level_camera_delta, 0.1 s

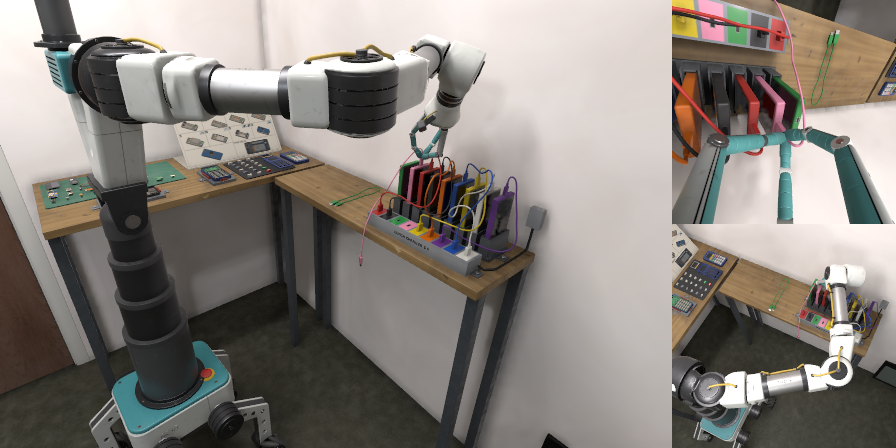R 241 318 1003, -7 83 56, -23 -56 80, 0, tips 0 -4 196, 6 3 201, -2 3 200. Base. Camera 1358, 0 47 88, 100 0 0

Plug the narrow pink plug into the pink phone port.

R500499500500500500532t500514495i469483484m525483485 B500500500
